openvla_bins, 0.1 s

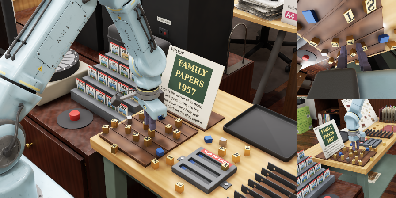R 0 64 1269, 1 85 53, 44 47 -76, 22. Base. Camera 769, -1 -85 -53

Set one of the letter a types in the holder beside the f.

128 129 128 128 128 128 78 128 128 128
